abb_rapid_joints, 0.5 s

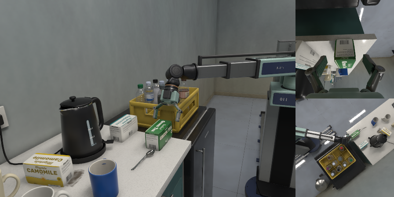R joints 49 92 138 138 26 -71 126, 654 -555 75, 54 1 -84, -1 100 0, 96. Torso joints 661. Base. Camera 1465 -199 455, -84 -46 -30, -46 89 -6
MoveAbsJ [49.2,91.9,138.1,138.1,26.1,-71.4,126.4], vmax, fine, tool0;
g_MoveTo 96.0;
Set_torso [661.2];
Set_base [0.0,0.0,0.0];

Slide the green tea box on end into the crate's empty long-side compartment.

MoveAbsJ [48.3,88.6,142.2,142.2,26.3,-67.9,125.7], vmax, fine, tool0;
